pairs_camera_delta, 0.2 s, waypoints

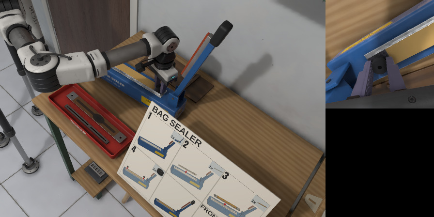R -9 -79 1067, -9 59 81, -61 -67 42, 23. Base. Camera 1725, 9 -59 -81

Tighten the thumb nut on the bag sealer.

position x=+0 y=+0 z=-1 rotation rx=-1.9 ry=+15.9 rz=+21.7 grip=+11 | base forward=+0 left=+0 turn_left=+0.0
